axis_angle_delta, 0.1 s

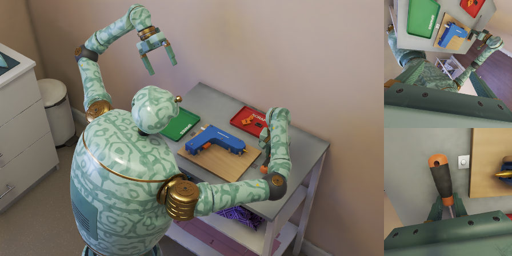R 634 -158 16, 0 0 -100, -40 92 0, 26. L 414 253 313, 0 -67 -75, 42 -68 61, 110. Base. Camera -444 -1041 1514, 43 56 -70, 79 -61 0

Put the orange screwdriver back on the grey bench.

right position: 0.0 0.1 -0.1; rotation: -0.03 0.07 -1.00 0.5; gripper: 4.2
left position: 0.0 0.0 0.0
base: 0.0 0.0 0.0
